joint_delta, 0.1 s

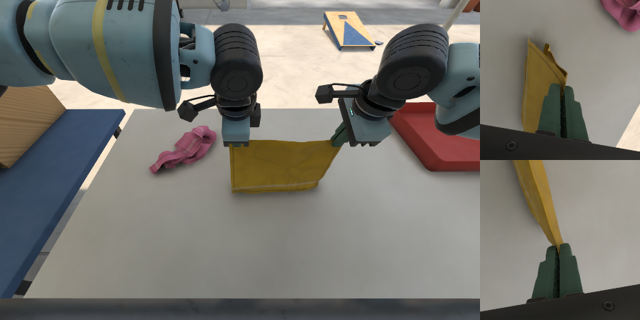R joints 120 51 -85 115 81 -89 -27, 513 -228 215, 28 1 -96, 96 2 28, 3. L joints 136 14 -103 98 91 -77 -6, 513 7 214, 28 0 -96, 96 0 28, 3. Torso joints 407. Base. Head 0 50. Camera 190 0 528, 64 0 -77, 0 -100 0

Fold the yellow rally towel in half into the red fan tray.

R519499514499474503499502 L528501503500476499505501 B500500500
